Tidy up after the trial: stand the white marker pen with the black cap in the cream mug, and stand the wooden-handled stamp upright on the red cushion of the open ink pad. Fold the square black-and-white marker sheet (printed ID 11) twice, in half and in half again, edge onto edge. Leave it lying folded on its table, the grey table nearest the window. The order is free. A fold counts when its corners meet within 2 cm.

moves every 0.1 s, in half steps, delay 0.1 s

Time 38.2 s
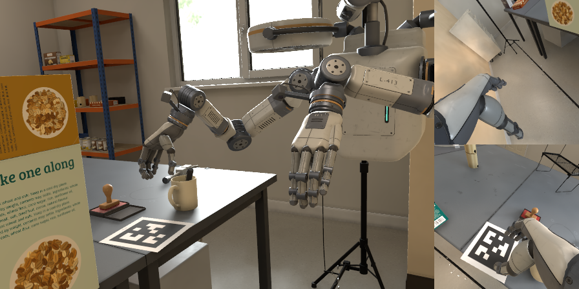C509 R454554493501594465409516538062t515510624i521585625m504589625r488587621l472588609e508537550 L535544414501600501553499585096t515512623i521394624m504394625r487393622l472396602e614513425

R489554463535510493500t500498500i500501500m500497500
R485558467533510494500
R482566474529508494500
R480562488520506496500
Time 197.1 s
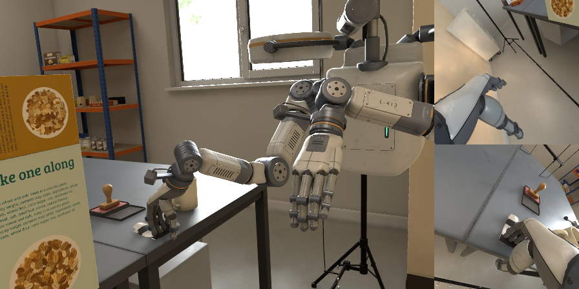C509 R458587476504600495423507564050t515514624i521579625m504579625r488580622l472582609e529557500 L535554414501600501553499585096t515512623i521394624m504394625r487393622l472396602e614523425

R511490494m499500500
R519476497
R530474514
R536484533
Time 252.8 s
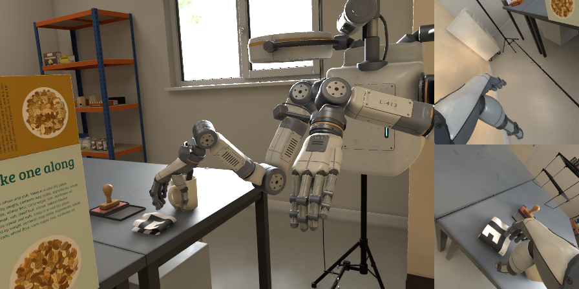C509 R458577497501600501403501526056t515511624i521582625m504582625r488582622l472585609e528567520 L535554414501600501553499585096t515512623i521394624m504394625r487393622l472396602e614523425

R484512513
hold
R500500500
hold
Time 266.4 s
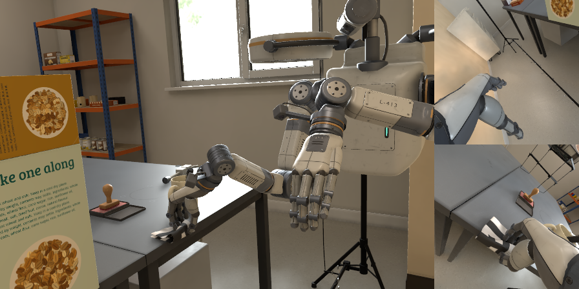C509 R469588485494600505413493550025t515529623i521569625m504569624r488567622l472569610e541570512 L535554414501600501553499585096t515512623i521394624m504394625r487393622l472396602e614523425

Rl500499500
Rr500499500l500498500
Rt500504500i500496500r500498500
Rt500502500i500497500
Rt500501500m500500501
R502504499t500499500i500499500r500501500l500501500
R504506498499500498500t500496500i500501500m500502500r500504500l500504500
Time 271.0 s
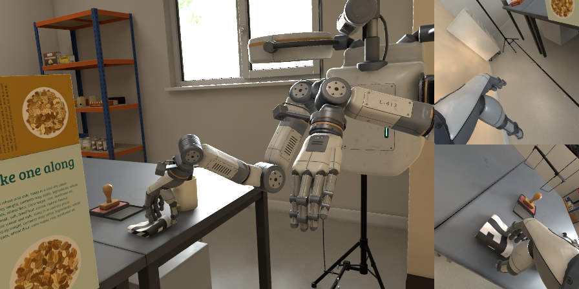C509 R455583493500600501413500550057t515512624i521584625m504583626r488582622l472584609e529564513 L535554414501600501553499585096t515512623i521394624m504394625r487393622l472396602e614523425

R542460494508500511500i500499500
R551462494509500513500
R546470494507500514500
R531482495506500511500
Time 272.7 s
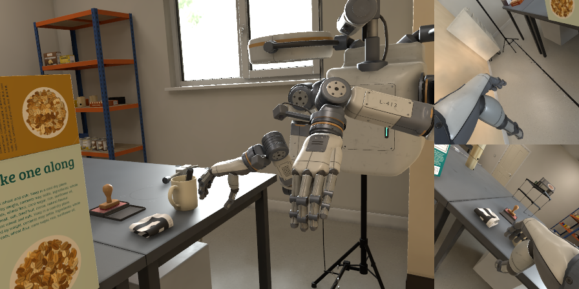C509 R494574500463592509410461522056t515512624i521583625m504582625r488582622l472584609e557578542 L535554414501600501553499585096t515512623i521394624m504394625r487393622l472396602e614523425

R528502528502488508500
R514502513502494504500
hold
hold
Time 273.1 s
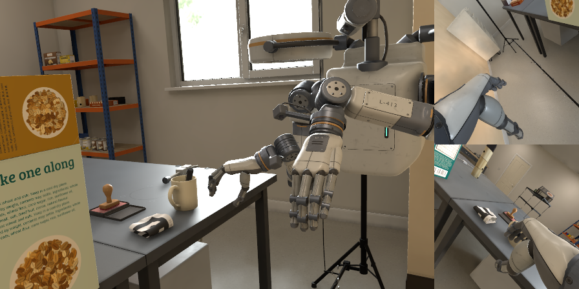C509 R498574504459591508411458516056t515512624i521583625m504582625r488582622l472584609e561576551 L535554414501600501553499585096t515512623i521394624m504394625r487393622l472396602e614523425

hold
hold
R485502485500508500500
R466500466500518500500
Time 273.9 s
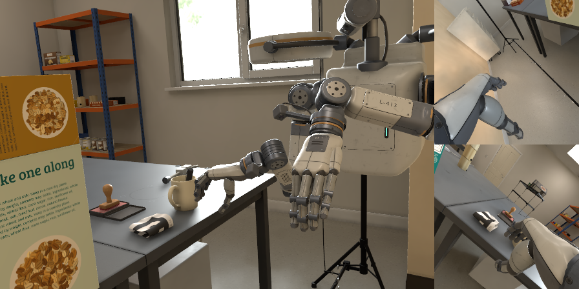C509 R484575490462591518417458536056t515512624i521583625m504582625r488582622l472584609e550576525 L535554414501600501553499585096t515512623i521394624m504394625r487393622l472396602e614523425

R421500444501530497500
R424502450501526497500
R437502461499520498500
R457500473500512500500
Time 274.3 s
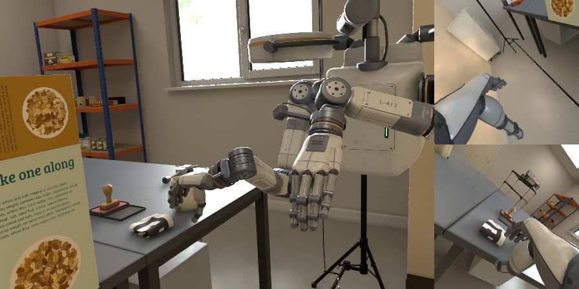C509 R468575479469591526425460552056t515512624i521583625m504582625r488582622l472584609e539566506 L535554414501600501553499585096t515512623i521394624m504394625r487393622l472396602e614523425

R479500486500506500500
R493502495
hold
R500500500
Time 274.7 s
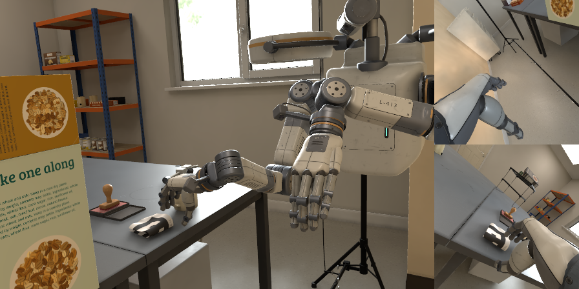C509 R465575477469591527426460554056t515512624i521583625m504582625r488582622l472584609e537564503 L535554414501600501553499585096t515512623i521394624m504394625r487393622l472396602e614523425

hold
Rt516505501i501510499m500504501r500501500
Rt542529494i502529495m500518502r499512500l499504500
Rt554553478i504550481m500545496r498528498l496512496
Rt538570460i505547475m500559482r496544489l492522490
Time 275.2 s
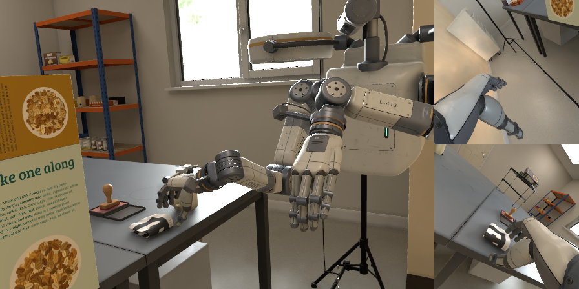C509 R465575478469591527426460554057t556535620i523612620m504603627r487595622l471589608e537564503 L535554414501600501553499585096t515512623i521394624m504394625r487393622l472396602e614523425

Rt502568454i503526482m500549476r496548477l490529483
Rt486544469i502510491r497529483l492524482
Rt488519486i501506494m500510490l496516486
Rt491506497m500504496r499507493
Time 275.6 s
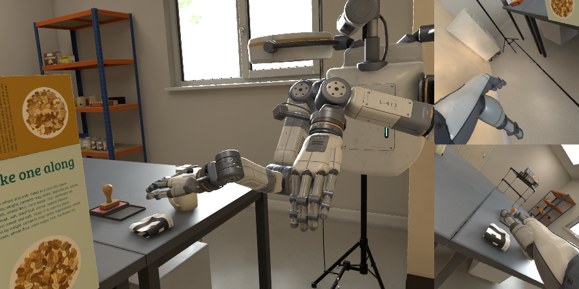C509 R465575478469591527426460554029t561601575i526640600m504651604r483639603l461620589e537564503 L535554414501600501553499585096t515512623i521394624m504394625r487393622l472396602e614523425

R500504500t494502500l499503496
R496516502501500502500
R493528504502500504500
R491534505502500504500t500501499
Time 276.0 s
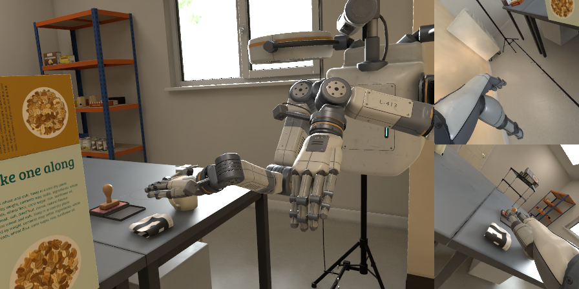C509 R465578478468591527427458554030t555603575i527643597m504653602r482645597l460622585e537565504 L535554414501600501553499585096t515512623i521394624m504394625r487393622l472396602e614523425

R491534505502500504500
R491534505
R491534505502500504500
R493536504
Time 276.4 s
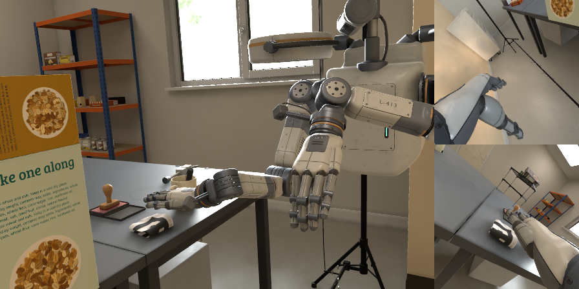C509 R463586479466590529428456553029t556604574i527643597m504653602r482645597l460623585e537566506 L535554414501600501553499585096t515512623i521394624m504394625r487393622l472396602e614523425

R493534504502500504500
R491534505504500503500
R491534505504498503500
R495530503
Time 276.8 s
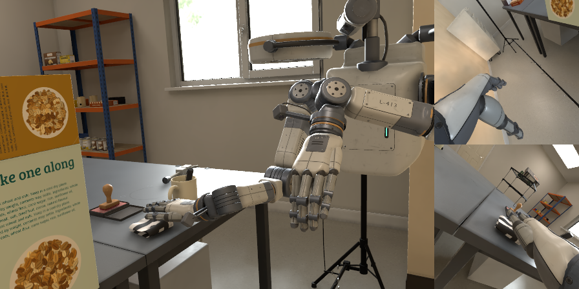C509 R461593480464588530429453552029t555604574i527643597m504653602r482645597l460623585e537566507 L535554414501600501553499585096t515512623i521394624m504394625r487393622l472396602e614523425

R496526502501500502500
R498522501
R497518499
R499516498
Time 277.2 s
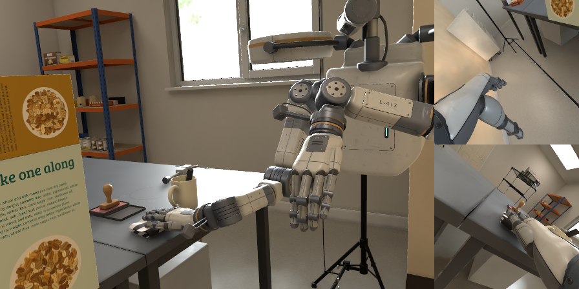C509 R460598480463588531429452552029t555604574i527643597m504653602r482645597l460623585e537566507 L535554414501600501553499585096t515512623i521394624m504394625r487393622l472396602e614523425

R500518500
R500518500
R500518500
R502518499
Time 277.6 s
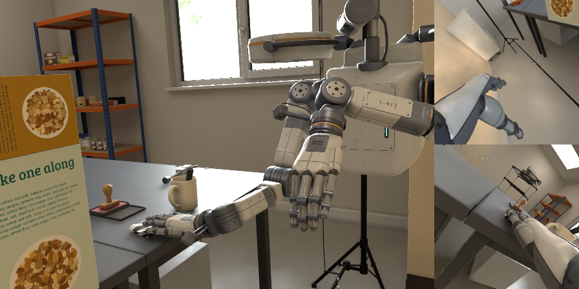C509 R460602480464588531429452552029t555604574i527643597m504653602r482645597l460623585e537566507 L535554414501600501553499585096t515512623i521394624m504394625r487393622l472396602e614523425

R502516499
R500510500
hold
Rr500499500
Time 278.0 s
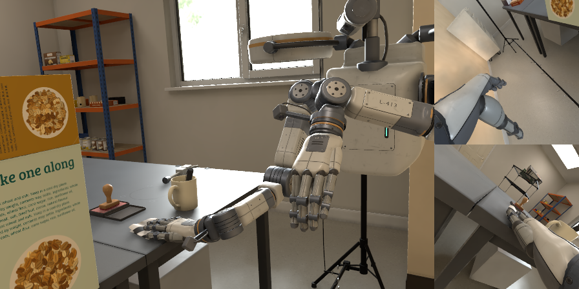C509 R460605480463588531429452552029t555604574i527643597m504653602r482645597l460623585e537566507 L535554414501600501553499585096t515512623i521394624m504394625r487393622l472396602e614523425

hold
hold
R500504500
R500508500
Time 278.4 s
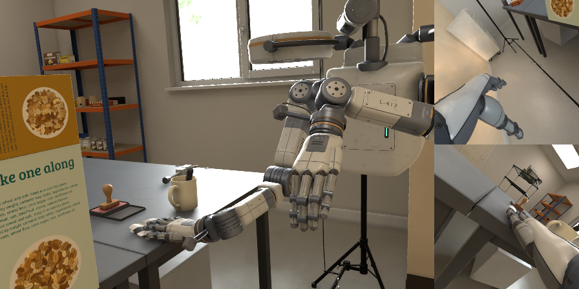C509 R460605480463588531429452552029t555604574i527643597m504653602r482644597l460623585e537566507 L535554414501600501553499585096t515512623i521394624m504394625r487393622l472396602e614523425

R500510500
R500510500
hold
Rt500499502
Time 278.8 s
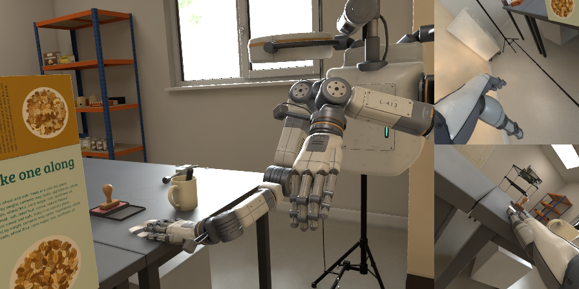C509 R460606480463588531429452552029t555605573i527644596m504653602r482645597l460623585e537566506 L535554414501600501553499585096t515512623i521394624m504394625r487393622l472396602e614523425

hold
Rl501500501
R500502500
R501488502t501498502
R501472502
R500460500t500499501
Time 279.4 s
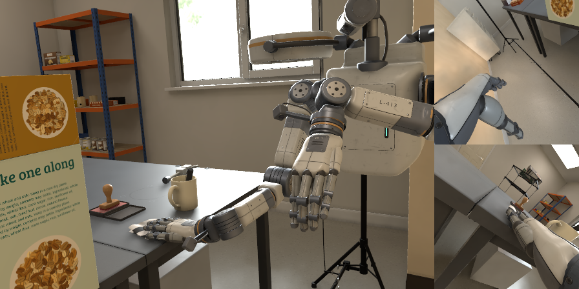C509 R460603480463588531429452552030t556603575i527644597m504653602r482644597l461623586e537566507 L535554414501600501553499585096t515512623i521394624m504394625r487393622l472396602e614523425

R502456499
R507456501t500501499
R519460501500496500500t500501499
R545462499497492499500
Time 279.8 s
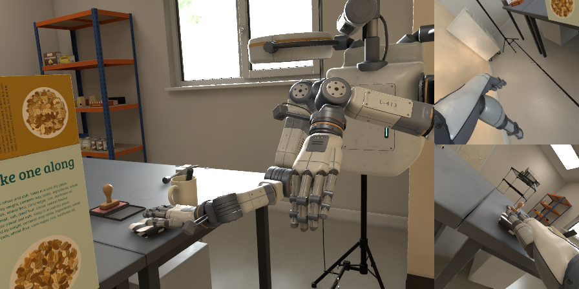C509 R462593480463588530428453551030t556604575i527643597m504653602r482644597l461623586e539568508 L535554414501600501553499585096t515512623i521394624m504394625r487393622l472396602e614523425

R572464499497488499500
R585466498497486499500e547528534
R586468500497486499500
R571476501499488498500
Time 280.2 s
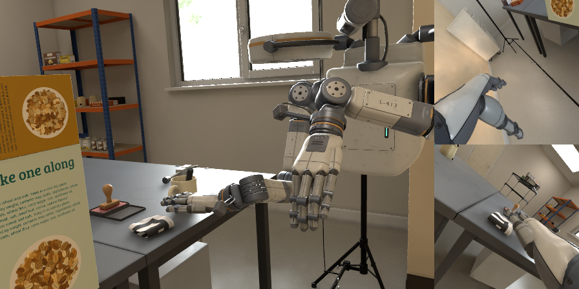C509 R479586480461589524423454545029t556604574i527643597m504653602r482644597l461623586e549573515 L535554414501600501553499585096t515512623i521394624m504394625r487393622l472396602e614523425

R552482500499492498500
R527490499
hold
hold
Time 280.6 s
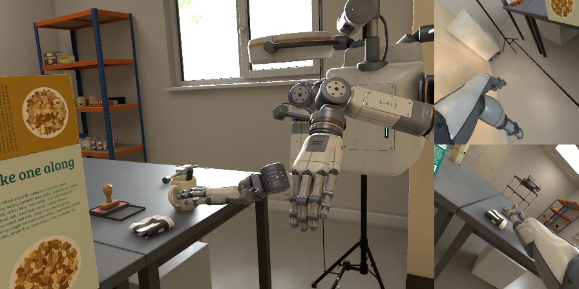C509 R486583480461589522421455542029t556604574i527643597m504653602r482644597l461623586e553575517 L535554414501600501553499585096t515512623i521394624m504394625r487393622l472396602e614523425

hold
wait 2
R511498517500492500500
R523496535500484500500
R532496553500478500500
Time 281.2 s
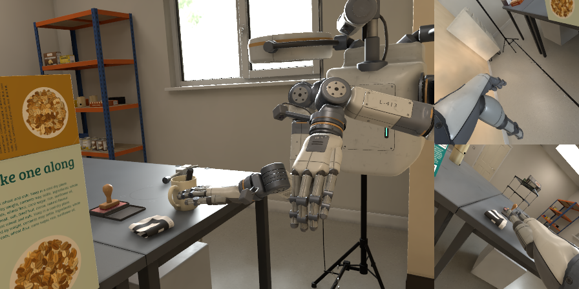C509 R488583483460589521420455539029t556604574i527643597m504653602r482644597l461623586e555576523 L535554414501600501553499585096t515512623i521394624m504394625r487393622l472396602e614523425

R538494564500474500500
R540492567501474502500e530502609
R539492565501476502500e526492610
R531494551500480500500e520486589
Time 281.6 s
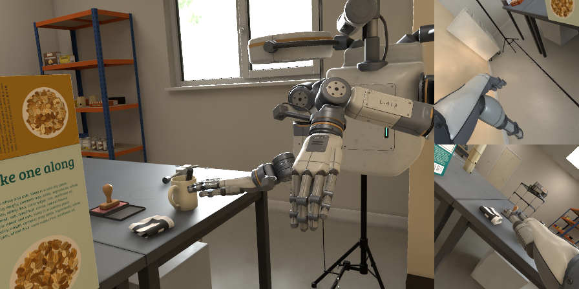C509 R496581496456589513414454523029t556604574i527643597m504653602r482644597l461623586e562577546 L535554414501600501553499585096t515512623i521394624m504394625r487393622l472396602e614523425

R523496535501486497500e504486568
R512498519502492499500e494490537
R503500505500498500500e495496512
hold
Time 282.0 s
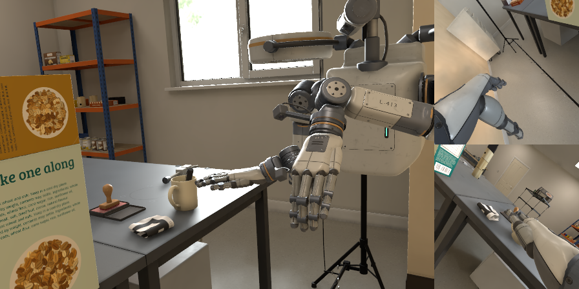C509 R500581503455589509412455515029t556604574i527643597m504653602r482644597l461623586e562575556 L535554414501600501553499585096t515512623i521394624m504394625r487393622l472396602e614523425

hold
hold
Rt510492504i499495505m500498502r500500501
Rt522467520i497488512m500487511r501495506l500499501
Rt514437538i495473522m500472519r503487512l503496505
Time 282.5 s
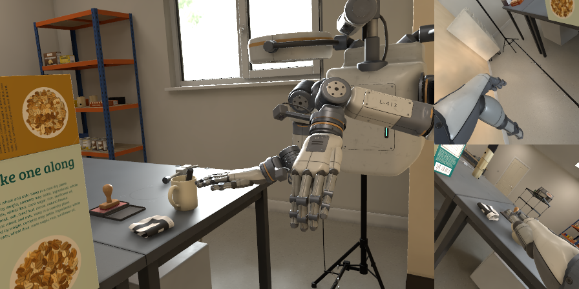C509 R500581503456589509412455515031t561600577i526641600m504652603r482645597l461623586e562575555 L535554414501600501553499585096t515512623i521394624m504394625r487393622l472396602e614523425

Rt481414545i496473520m500468518r504472520l507489512
Rt442413531m500470513r504468518l509487512
Rt449442513i499486507m500481506r503478512l508487511
Rt465470499m500487502r501488505l505492506
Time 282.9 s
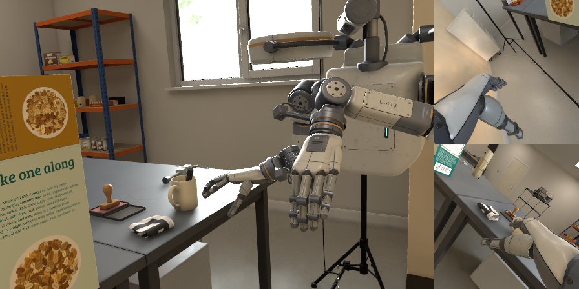C509 R500581503456589509412455515092t539506626i522613621m504615624r487614619l469610598e562575555 L535554414501600501553499585096t515512623i521394624m504394625r487393622l472396602e614523425

Rt486489497m500494500
Rr500498500
hold
hold
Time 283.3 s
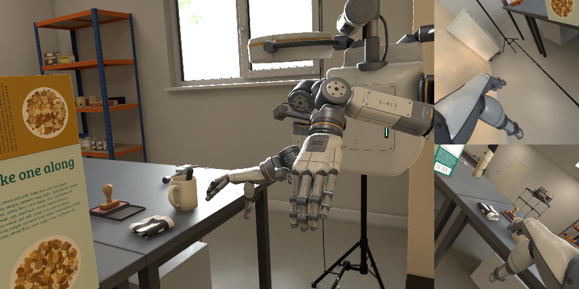C509 R500581503456589509412455515096t516488623i522606624m504606625r487607622l472605602e562575555 L535554414501600501553499585096t515512623i521394624m504394625r487393622l472396602e614523425

hold
hold
hold
hold
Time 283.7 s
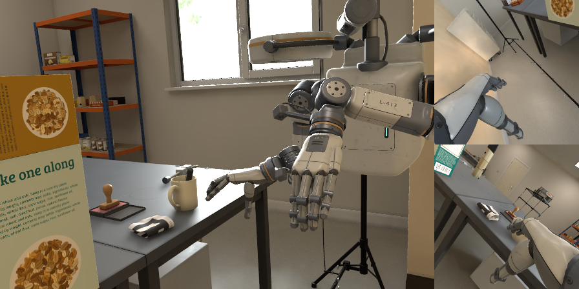C509 R500581503456589509412455515096t515488623i522606624m504606625r487607621l472605602e562575555 L535554414501600501553499585096t515512623i521394624m504394625r487393622l472396602e614523425

hold
hold
hold
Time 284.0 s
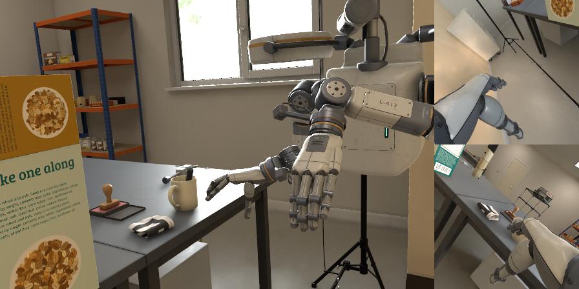C509 R500581503456589509412455515096t515488623i522606624m504606625r487607621l472605602e562575555 L535554414501600501553499585096t515512623i521394624m504394625r487393622l472396602e614523425

hold
hold
hold
hold
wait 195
done
